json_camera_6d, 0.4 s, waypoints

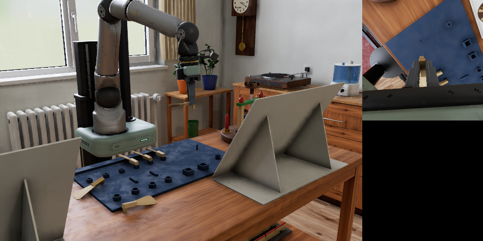R 36 -68 1161, 7 97 25, 20 23 -95, 11. Base. Camera 431, -1 -96 -26
{"arm": {"position": [0.036, -0.068, 1.161], "rotation": [0.978, -0.116, 0.172, 0.195, 0.233, -0.953], "gripper": 0.011}, "base": [0.000, 0.000, 0.000]}

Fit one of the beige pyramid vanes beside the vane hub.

{"arm": {"position": [0.153, -0.138, 1.217], "rotation": [0.849, -0.164, 0.502, 0.527, 0.205, -0.825], "gripper": 0.000}, "base": [0.000, 0.000, 0.000]}
